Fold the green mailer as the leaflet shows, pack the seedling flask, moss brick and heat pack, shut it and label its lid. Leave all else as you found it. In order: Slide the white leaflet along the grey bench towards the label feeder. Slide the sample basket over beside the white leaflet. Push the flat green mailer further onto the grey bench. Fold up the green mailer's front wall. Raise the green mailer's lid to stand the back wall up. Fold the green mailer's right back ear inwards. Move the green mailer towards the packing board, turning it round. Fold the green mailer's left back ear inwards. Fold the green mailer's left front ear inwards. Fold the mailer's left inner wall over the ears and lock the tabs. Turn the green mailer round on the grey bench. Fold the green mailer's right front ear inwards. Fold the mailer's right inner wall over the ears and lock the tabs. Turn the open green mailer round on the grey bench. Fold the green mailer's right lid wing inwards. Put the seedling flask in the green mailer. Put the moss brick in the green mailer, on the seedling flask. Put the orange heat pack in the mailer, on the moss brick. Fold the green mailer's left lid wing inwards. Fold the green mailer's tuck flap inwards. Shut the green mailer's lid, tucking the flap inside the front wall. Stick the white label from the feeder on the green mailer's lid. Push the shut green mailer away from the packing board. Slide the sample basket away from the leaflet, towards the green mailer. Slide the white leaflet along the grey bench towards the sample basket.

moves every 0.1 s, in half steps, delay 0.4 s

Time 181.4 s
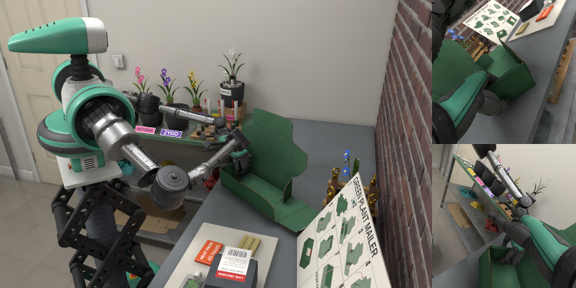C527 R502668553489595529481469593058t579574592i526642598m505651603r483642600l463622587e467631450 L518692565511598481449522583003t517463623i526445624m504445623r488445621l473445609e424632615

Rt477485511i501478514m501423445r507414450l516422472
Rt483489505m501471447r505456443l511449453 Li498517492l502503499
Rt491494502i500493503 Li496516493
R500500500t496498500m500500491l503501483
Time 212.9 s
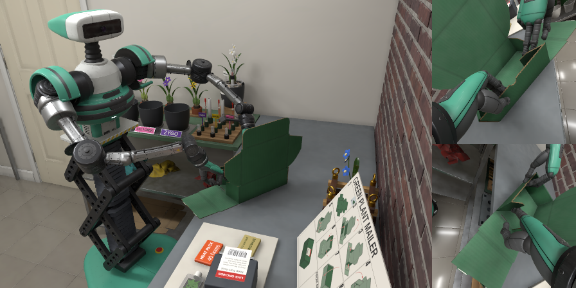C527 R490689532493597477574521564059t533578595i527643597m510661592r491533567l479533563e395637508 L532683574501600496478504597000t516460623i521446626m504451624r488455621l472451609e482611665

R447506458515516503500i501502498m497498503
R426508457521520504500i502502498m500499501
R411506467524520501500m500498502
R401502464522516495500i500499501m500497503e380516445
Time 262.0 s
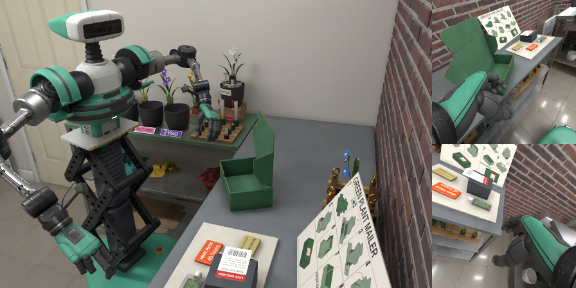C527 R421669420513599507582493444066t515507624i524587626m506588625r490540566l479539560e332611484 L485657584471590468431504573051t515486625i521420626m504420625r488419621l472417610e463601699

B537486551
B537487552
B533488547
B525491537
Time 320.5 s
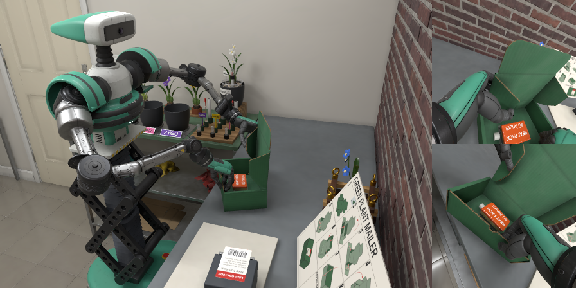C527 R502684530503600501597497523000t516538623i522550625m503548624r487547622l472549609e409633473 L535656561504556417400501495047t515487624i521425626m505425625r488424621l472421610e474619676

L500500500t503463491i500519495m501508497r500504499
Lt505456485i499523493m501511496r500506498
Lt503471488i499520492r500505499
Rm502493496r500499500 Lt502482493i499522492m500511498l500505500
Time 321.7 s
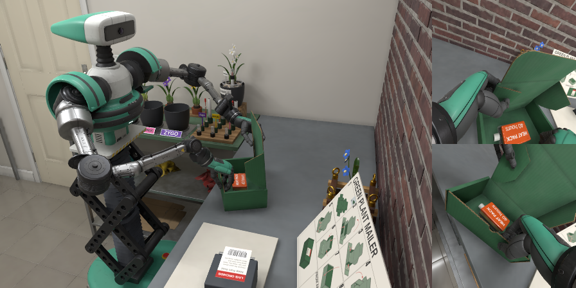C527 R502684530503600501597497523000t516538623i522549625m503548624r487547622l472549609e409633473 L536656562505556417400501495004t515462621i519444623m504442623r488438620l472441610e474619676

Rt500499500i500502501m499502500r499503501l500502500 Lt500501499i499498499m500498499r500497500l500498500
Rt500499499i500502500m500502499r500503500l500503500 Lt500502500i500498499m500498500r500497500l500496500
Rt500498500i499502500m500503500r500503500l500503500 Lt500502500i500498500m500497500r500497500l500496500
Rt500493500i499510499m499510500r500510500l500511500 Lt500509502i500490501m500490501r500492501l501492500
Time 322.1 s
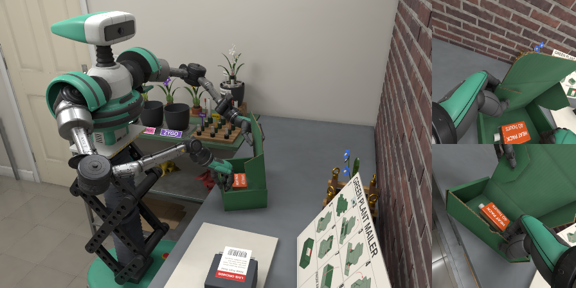C527 R502684530503600501597497523000t516536624i522550625m503548624r488546621l472549609e409633473 L536656562505556417400501495005t515463622i520444625m504442624r488439620l472442610e474619677

Rt499488500i499518499m500515501r500515500l500516500 Lt500519502i501481501m501485501r500487501l500486500
Rt499485501i500518500m501516501r500520500l500520500 Lt501528502i502474500m500481502r500486501l500478499
Rt500490501i500512500m501511501r500511500 Lt501532500i502478500m500481501r500484501l499480499
Rt500496501m502508501r500509500l501508500 Lt502533497i501483500m500481501r500482500l500483498
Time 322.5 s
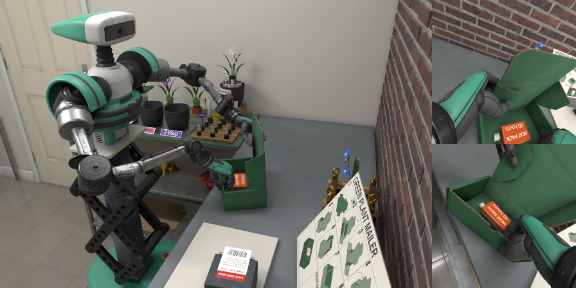C527 R502685530502600501597498523002t516534623i522553626m502551623r487550622l472552609e409634473 L536656561504556417400501495011t515466621i519440624m504439623r488435620l472438610e474619676

Rt500501500 Lt502526495i500490500m500486500r500485500l501489498
Lt500505500l501494498
Lt499491502r500496500l500496498
Lt499486504
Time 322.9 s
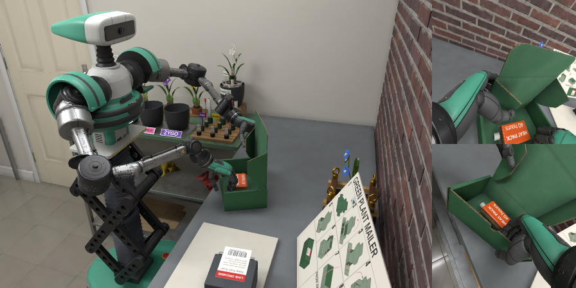C527 R502685530502600501597498523035t515520624i521571625m502568625r487569622l472572609e409634473 L536656561504556417400501495063t515494624i521414625m504418625r488419622l472416610e474619676

Lt499489502
L498500504t499492501
L493502511500496500500
R498488501 L488504517500494500500
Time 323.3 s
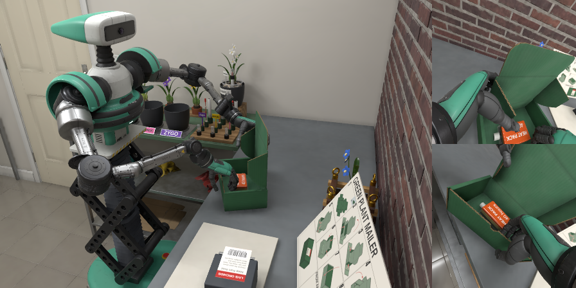C527 R502685530502600501597498523037t515521624i521573625m504572625r487573622l473575610e409634473 L536656561504556417400501495093t516512622i521404625m504405625r488404622l473406607e474619676

R496460501 L485504523500494500500
R494428505502502496500 L488502523500496500500t500501500
R493408516503504487500 L491502520500500500500t500502500
R491400530503504482500 L495502519498504501500
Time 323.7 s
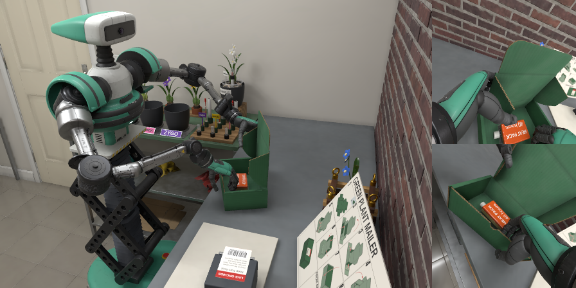C527 R502685530502600501597498523037t515521624i521573625m504572625r487573622l473575610e409634473 L535656562505556417400501494082t515501624i521404625m504405625r488404622l473406607e473619677

R493396539505504478500 L495500519498508501500
R496396539505504478500e510484497 L499502527501512502500
R499398540504504479500e521480501 L505502547503522500500
R506396536503502482500 L511504561503528497500
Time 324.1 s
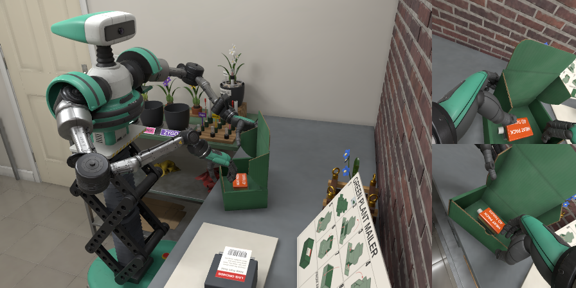C527 R501673531506600502597494522037t515521624i521573625m504572625r487573622l473575610e408631471 L533657567508556417400501491082t515501624i521404625m504405625r488404622l473406607e471618681

R517396533503500487500 L510514559509526492500
R526396528504500492500 L503526539515520487500
R530396527502498493500 L496538511523516484500
R533400525 L492544494526514481500
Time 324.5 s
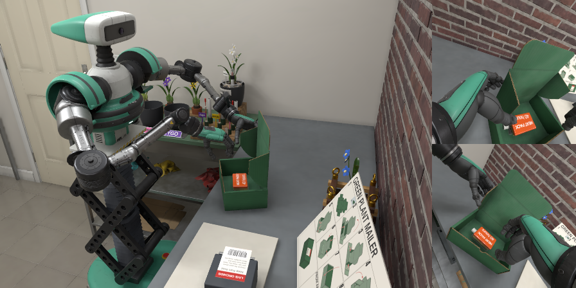C527 R501652539522598504596478518037t515521624i521573625m504572625r487573622l473575610e410628470 L532657572499557418400500501083t515502624i521404625m504405625r488404622l473406607e468614685

R540408524500498497500 L489544483528514480500
R550424524500500497500 L490548485526514481500
R563450523500500497500e550466536 L490554482526512481500
R570474523 L491566476523510484500
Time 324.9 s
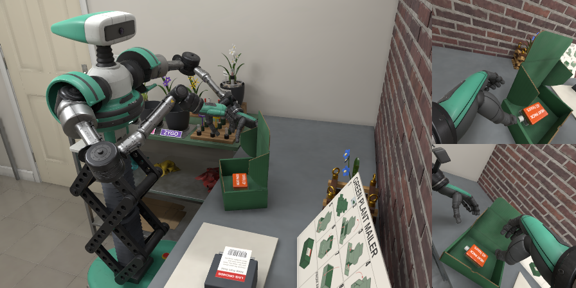C527 R505631545529596506594471518037t515521624i521573625m504572625r487573622l473575610e420622474 L533662581492565424402506516083t515502624i521404625m504404625r488404622l473406607e467608687

R575490519 L493578467514506489500
R564498515 L496576467
R538502508 L496546480i500501501
R511502501500500497500 L496514493500500500500
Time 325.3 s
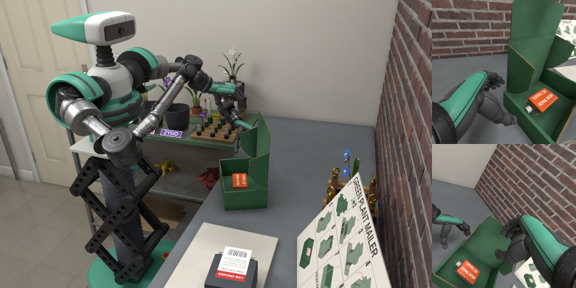C527 R515616550530595506593469519037t515521624i521573625m504572625r487573622l473575610e432615481 L531673578495579438405515527083t515502624i521404625m504404625r488404622l473406607e470611684

hold
L497498500i501502500
hold
hold
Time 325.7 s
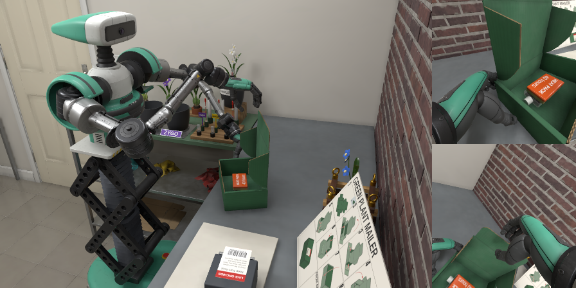C527 R528615553530595506593470519037t515521624i521573625m504572625r487573622l473575610e438612488 L530687573497583444407518531083t515502624i521403625m504404625r488404622l473406607e473621677

hold
R500500500 L501496502
R500500500 Li499499500
hold
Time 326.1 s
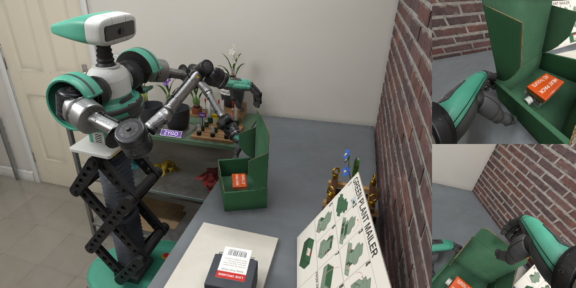C527 R528615553531595506593468519037t515521624i521573625m504572625r487573622l473575610e438612488 L530687573497583444407518531082t515502624i521405625m504404625r488404622l473406607e473621677

hold
R527508501500500503500 L492500499
R549518504499500506500 L485500497500502500500
R551528505498500507500 L487500497
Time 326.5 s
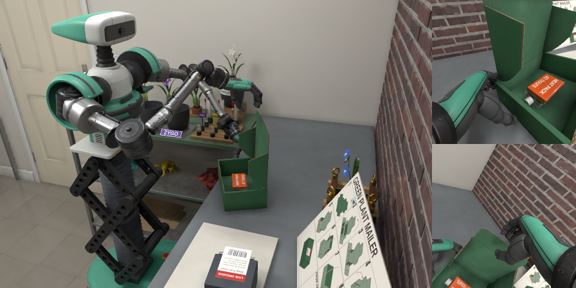C527 R528615553531595506593468519037t515521624i521573625m504572625r487573622l473575610e438612488 L530686573497583444407518531082t515502624i521405625m504404625r488404622l473406607e473620677

R537536504498502507500
R521542501499502506500 Li501501500
R509542498498500504500
R500528500
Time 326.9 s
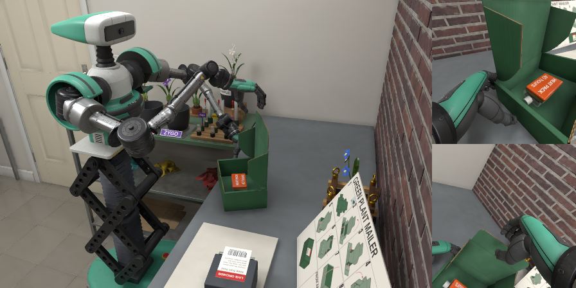C527 R533617553529596506594470519037t515521624i521573625m504572625r487573622l473575610e440612491 L529686573497583444407518531083t515502624i520404625m504404625r488404622l473406607e472621678

hold
hold
hold
hold
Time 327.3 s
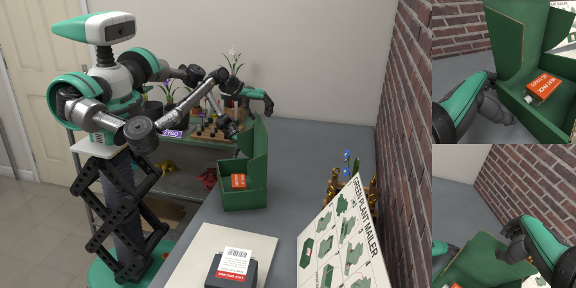C527 R538625554525597505595475519037t515521624i521573625m504572625r487573622l473575610e442613494 L528686572496583444407518532083t515502624i521404625m504404625r488404622l473406607e472621678

hold
L497500500
R497498500
L497500500
hold
R500498500
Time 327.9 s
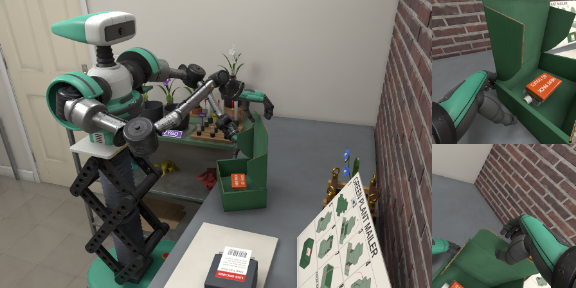C527 R538626554525597504595475519037t515521624i521573625m504572625r487573622l473575610e442614494 L528686572496583444407518532083t515502624i521404625m504404625r488404622l473406607e472621678

hold
Rt500506500i500495500m500495500r500494500l500496500 Li500501501
hold
Ri500495500m500495500r500494500
Rt500504500i500495500m500495500r500494500l500496500
Rt500504500i500495500m500495500r500494500l500495500 Li500501500
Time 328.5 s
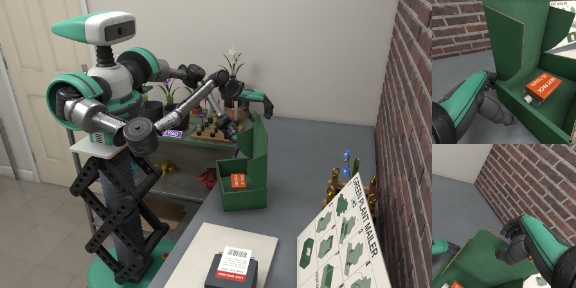C527 R537626554525597504595475519037t515521624i521573625m504572625r487573622l473575610e442614494 L528687572496583444407518532083t515502624i521404625m504404625r488404622l473406607e472621678

Rt500504500i500495500m500495500r500494500l500495500
Rt500504500i500495500m500495500r500494500l500495500
Rt500504500i500495500m500495500r500494500l500494500
Rt500504500i500495500m500495500r500494499l500494500 Li500501499
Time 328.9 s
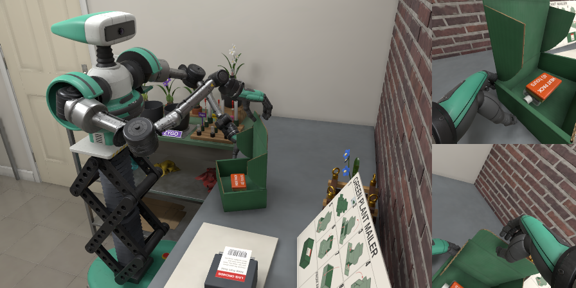C527 R537626554525597504595475519023t515528624i521566625m504565625r487564622l473570610e442614494 L528687572496583444407518532083t515502624i521404626m504404625r488404622l473406607e472621678

Rt500505500i500495500m500495500r500494499l500494500
Rt500505500i500495500m500495500r500495500l500494500
Rt500505500i500495500m500495500l500494500
Rt500505500i500494500m500495500l500495500
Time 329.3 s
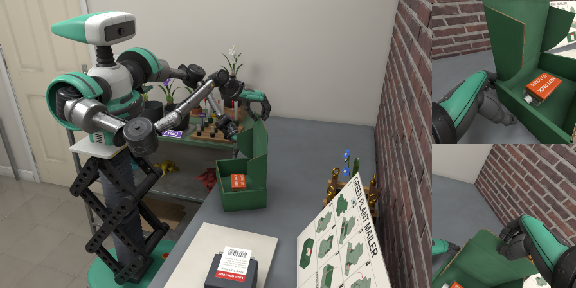C527 R537626554525597504595475519012t515532624i521560625m504559625r487557622l472563610e442614494 L528687572496583444407518532082t515502624i521404626m504404625r488404622l473406607e472621678

Rt500504498i500498499m500499499r501497500l500495499
R500500500t501511495i499495497m500499498 Li500500501
Rt502519492i499491495m500497497r501496498
Rt502520492r500496498
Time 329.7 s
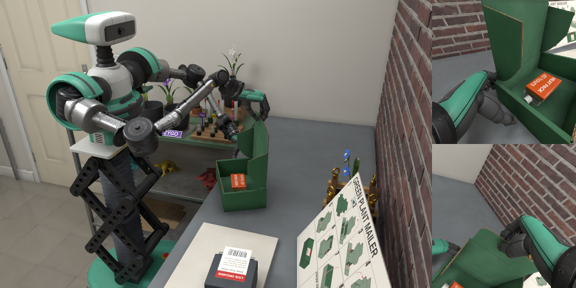C527 R537626554525597504595475519002t515537625i521554626m504553626r487552622l472555610e442614494 L528687572496583444407518532082t515502624i521405625m504404625r488404622l473406607e472621678

Rt502519493i499491496m501496499l501499500
hold
hold
Rm500496498
